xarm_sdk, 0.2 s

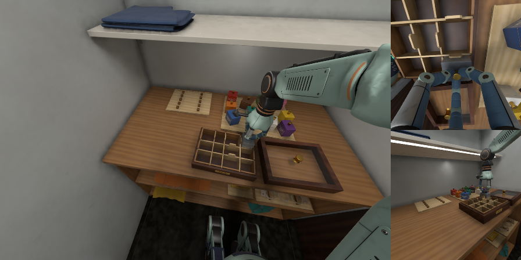R 433 38 97, -2 0 -100, 79 -61 -1, 8, tips 0 -11 146, 12 7 146, -9 6 146. Base. Camera 66 222 560, 62 10 -78, 16 -99 0
arm.set_servo_cartesian([433.4, 38.2, 96.7, -179.2, 0.4, 52.6])
arm.set_gripper_position(47)
arm.move_thumb(0.0, -10.8, 146.1)
arm.move_index(12.0, 7.4, 145.9)
arm.move_middle(-9.0, 6.1, 146.1)
base.move(0.0, 0.0, 0.0)

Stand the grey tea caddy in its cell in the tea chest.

arm.set_servo_cartesian([433.4, 38.2, 91.7, -179.2, 0.4, 52.6])
arm.set_gripper_position(0)
arm.move_thumb(0.0, -1.3, 141.0)
arm.move_index(-0.9, 1.0, 138.9)
arm.move_middle(3.1, 0.9, 139.9)
base.move(-0.1, 0.1, 0.0)
